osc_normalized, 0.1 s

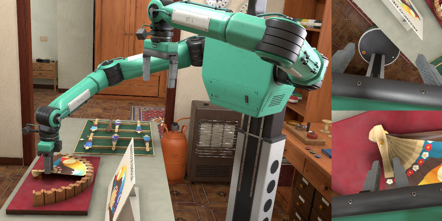R 700 -373 64, 1 -1 -100, -67 -74 0, 23. L 498 -8 460, 0 0 -100, 0 -100 0, 110. Base. Camera 1213 806 672, -65 -70 -27, -74 66 7

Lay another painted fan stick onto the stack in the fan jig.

[-0.002, 0.000, 0.022, 0.000, 0.000, 0.000, 0.46, 0.000, 0.000, 0.000, 0.000, 0.000, 0.000, -1.00, 0.000, 0.000, 0.000]
